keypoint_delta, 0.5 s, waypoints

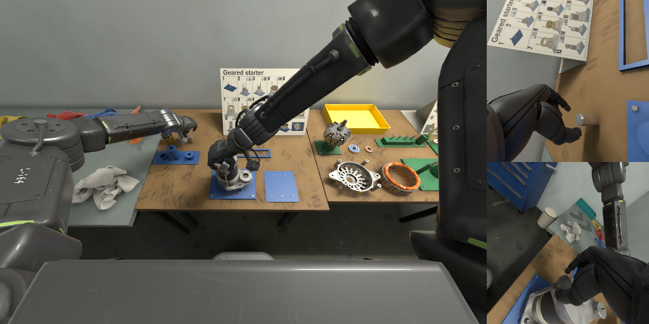R -64 420 258, -1 100 1, -100 -1 9, 19, tips 12 17 105, 13 61 105, 6 36 62, -9 34 56, -18 33 50. L -251 559 540, -29 93 23, -62 0 -79, 21, tips 13 -16 104, 13 -63 106, 5 -37 63, -8 -34 56, -18 -33 50. Base. Head 0 56. Camera 626, 0 83 56, 100 0 0

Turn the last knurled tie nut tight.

R504499502488501522513501472t500500500i500499500m499500499r500500500l500500500 L499500500503501504498501497t500500500i500500500m500500500r500500499l500500500 B500500500 E500499
